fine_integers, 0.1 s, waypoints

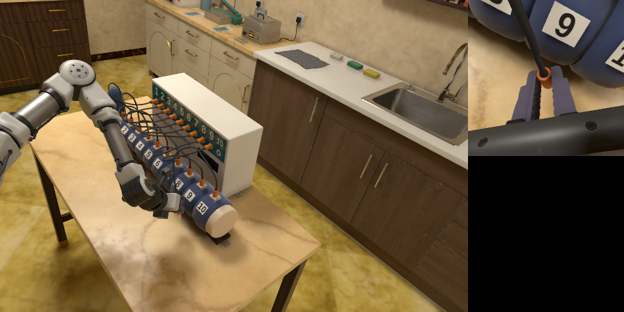R 700 -116 890, 64 10 -76, 53 -78 34, 14. Base. Camera 267 -742 1687, 58 56 -59, 75 -64 13
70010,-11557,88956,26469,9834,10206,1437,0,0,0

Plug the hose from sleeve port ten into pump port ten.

69715,-12587,91765,23723,13701,9134,32,-31,65,0
